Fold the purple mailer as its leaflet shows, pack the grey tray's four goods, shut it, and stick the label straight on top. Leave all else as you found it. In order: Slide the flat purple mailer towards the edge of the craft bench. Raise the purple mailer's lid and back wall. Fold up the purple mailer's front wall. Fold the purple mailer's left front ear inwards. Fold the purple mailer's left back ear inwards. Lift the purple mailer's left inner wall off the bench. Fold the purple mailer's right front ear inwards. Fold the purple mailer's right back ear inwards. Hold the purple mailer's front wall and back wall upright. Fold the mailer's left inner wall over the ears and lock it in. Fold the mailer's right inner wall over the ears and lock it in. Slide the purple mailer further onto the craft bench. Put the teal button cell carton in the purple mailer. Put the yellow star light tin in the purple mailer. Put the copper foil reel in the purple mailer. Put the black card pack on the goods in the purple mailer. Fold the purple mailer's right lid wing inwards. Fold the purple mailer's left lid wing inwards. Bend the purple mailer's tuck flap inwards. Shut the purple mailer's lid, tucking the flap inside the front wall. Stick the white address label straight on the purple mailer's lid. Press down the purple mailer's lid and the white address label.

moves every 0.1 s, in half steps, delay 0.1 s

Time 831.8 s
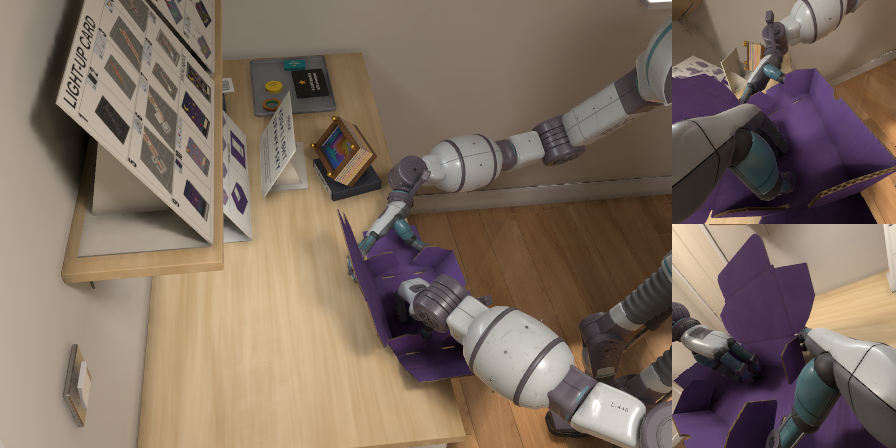C545 R541811520533550420408501462119t521456630i530660630m506660632e652790616 L547811481500600501535500406037t522470652i529414654m505410654e633748376

R529502487500518500500
R521502478498528499500e556510508
R514500473498530499500
R505500479500520500500i500498502
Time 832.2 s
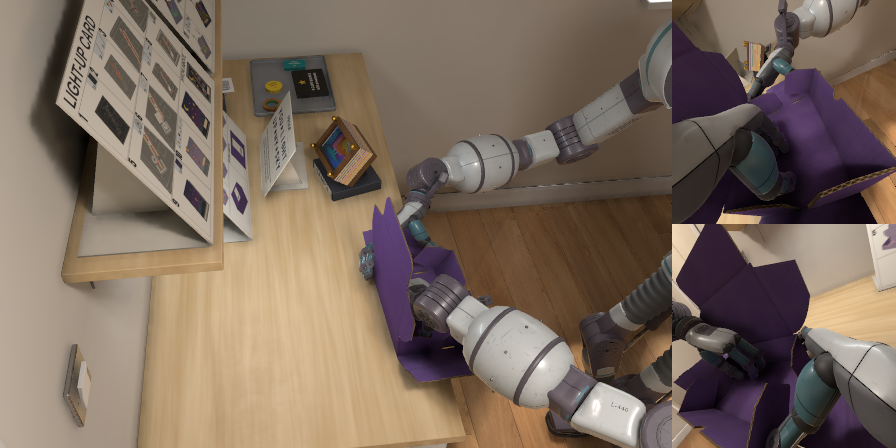C545 R547811518524550417404500473119t521456630i530661629m506660632e662791619 L547811481500600501535500406037t522470652i529414654m505410654e633748376

hold
Rt503501501
Ri501499501
Rt504501501
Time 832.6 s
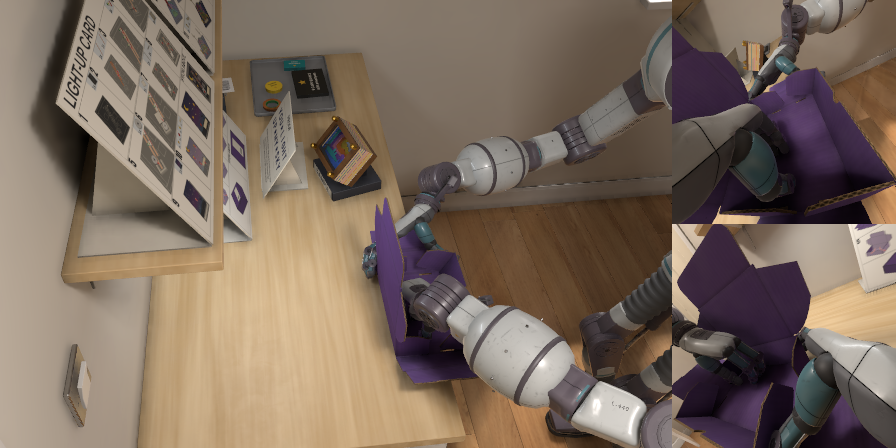C545 R548810517518550415402501480119t519455629i529660631m506660632e665792619 L547811480500600500535500406039t520472652i530416653m505411654e633747376

Rt503503502m500498502
R496504492t502506505m500494505
R495502494t501509509m500491508
R492500494500506500500t501513511m500489509
R492500494m500489510
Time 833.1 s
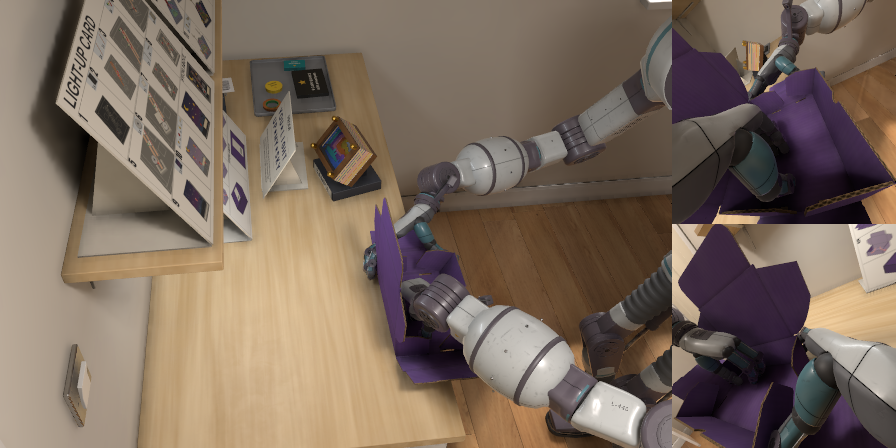C545 R548810517518550415402501480119t520455630i530659631m506655636e665792619 L547811480500600500535500406039t520472652i530416653m505411654e633747376

R493502492m500489509
R493502492t503511508m500498502
R493502492t503513510m500502497
R496502492500506500500t503513510i499498501m500495501
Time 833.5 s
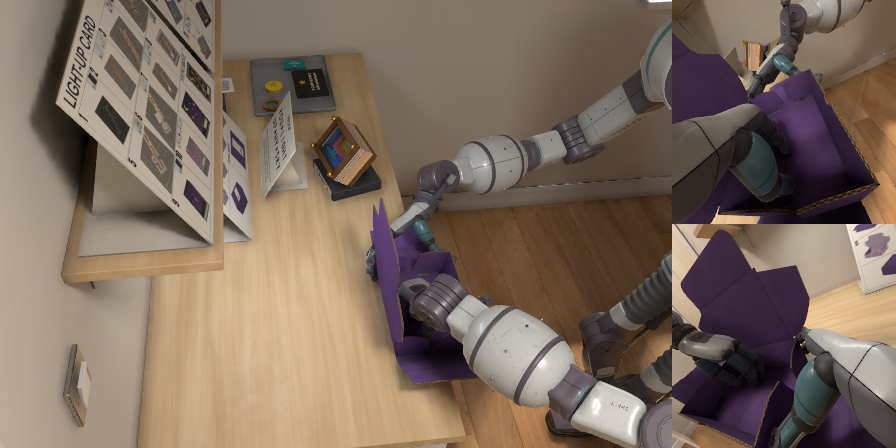C545 R547809518517550415402501480119t518461635i530659631m505646646e665792619 L547811480500600500535500406039t520472652i530416653m505411654e633747376

R495502494t503505503i499497502m500493503
R495502494t504502499i500497502m500494504
hold
Rt504503500m501497501
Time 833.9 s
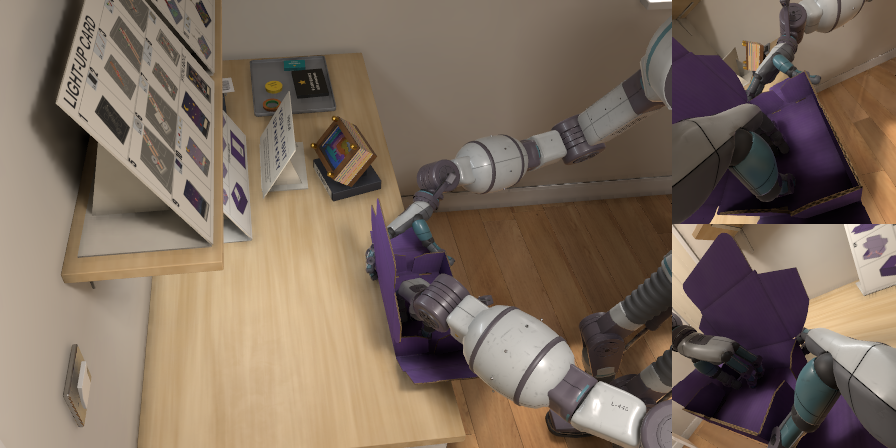C545 R546809518516550415402501482119t518464638i529656633m505645646e665792619 L547811480500600500535500406039t520472652i530416653m505411654e633747376

R498504493500504500500t504504502m501498500
hold
hold
hold
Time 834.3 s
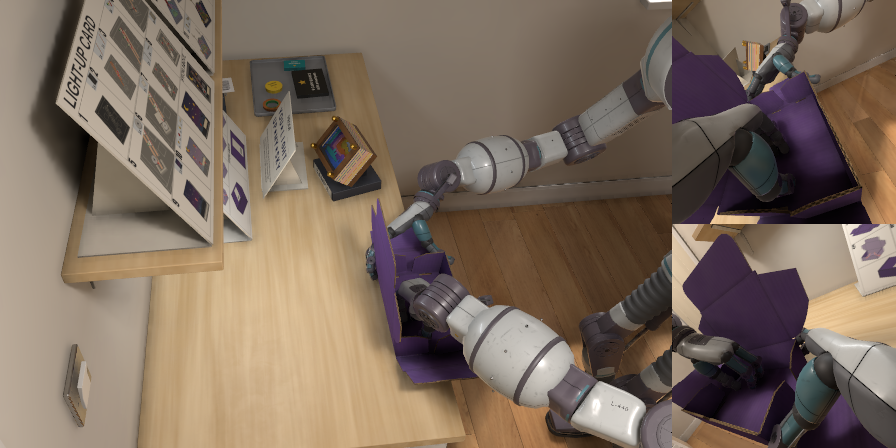C545 R547809518516550415402500482119t518464636i530656633m506645646e665792619 L547811480500600500535500406039t520472652i530416653m505411654e633747376

Rt504505504
hold
hold
hold
hold
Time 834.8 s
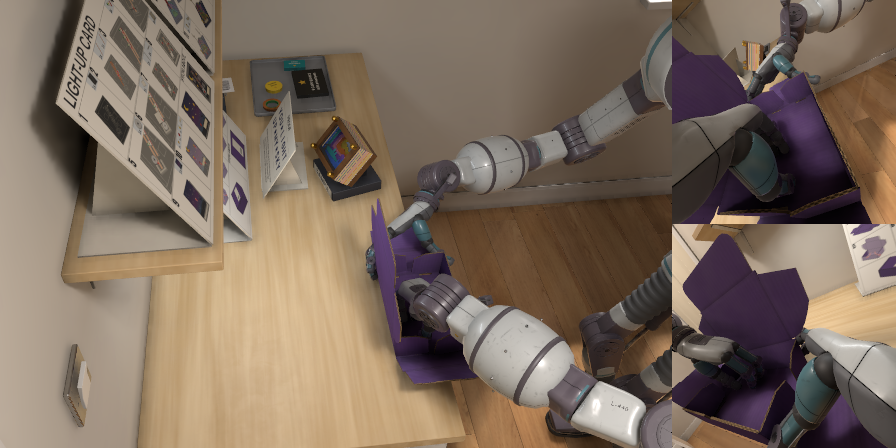C545 R547809518516550415402500482119t518465638i530656633m506645645e665792619 L547811480500600500535500406039t520472652i530416653m505411654e633747376

hold
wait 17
R498504496
R500504500
R499504504
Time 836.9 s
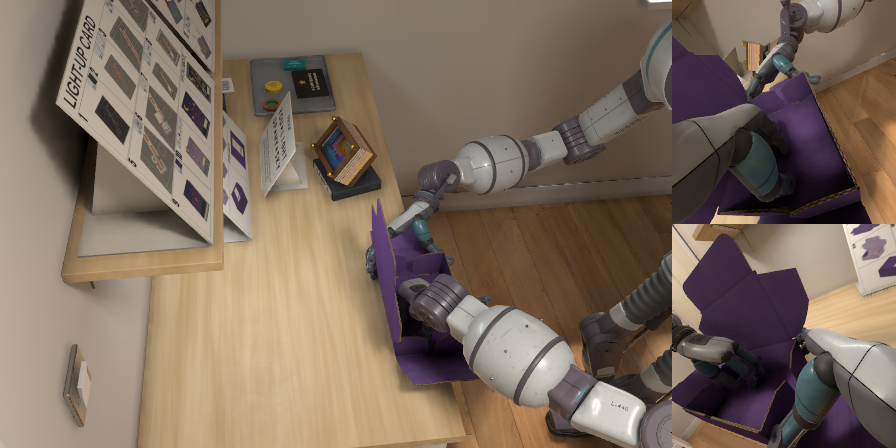C545 R547809518516550415402500482119t518465638i530656633m506645645e665792619 L547811480500600500535500406039t520472652i530416653m505411654e633747376

R500504507
hold
Rt501502501m499496501
Rt500503502i500499501
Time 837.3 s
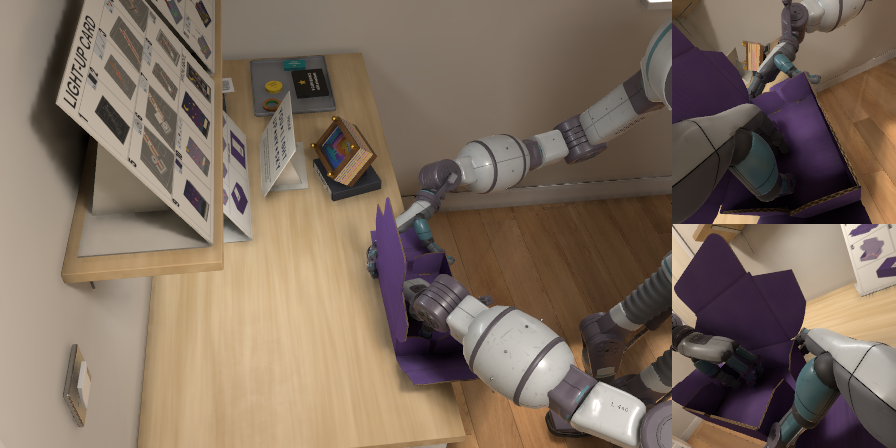C545 R547809519515550415402500482119t520468639i530656633m507646645e666792620 L547811480500600500535500406039t520472652i530415654m505411654e633747376

Ri500498501m499495501
Rt500504502
Rt500504502i500498501m500494502
hold
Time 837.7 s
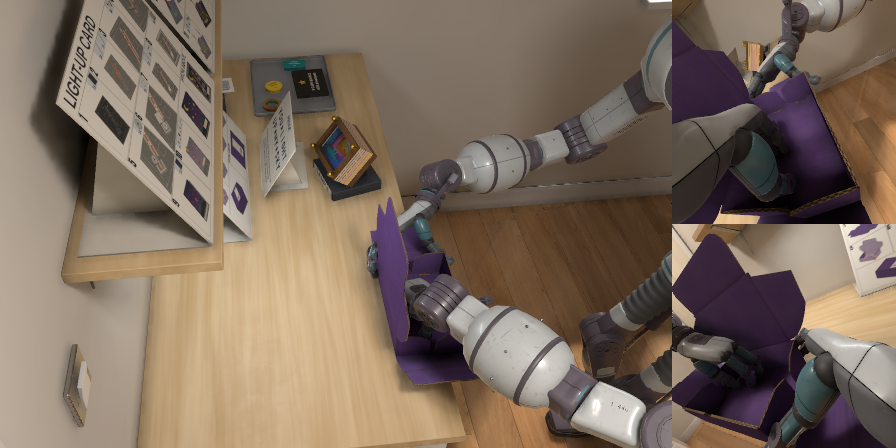C545 R547809519515550415401500483119t520469640i530654634m506646645e667792620 L547811480500600500535500406039t520472652i530415654m505411654e633747376

Rt500505503i500498502m500494502
Rt500505503i500498501
Rt500506504i500497502m499494502
Rt500505503i500497502m499493502
